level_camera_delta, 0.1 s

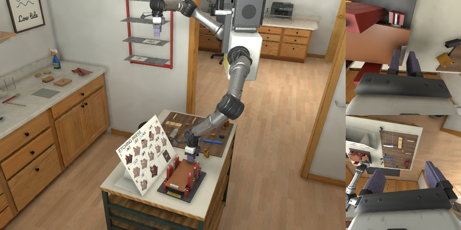R -95 496 1936, 0 100 0, 5 0 100, 94. L 121 1099 1375, -1 100 1, 43 -1 90, 20. Base. Camera 1195, 0 50 86, 100 -1 0

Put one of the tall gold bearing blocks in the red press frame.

R500500500 L514482518500508500516 B500500500
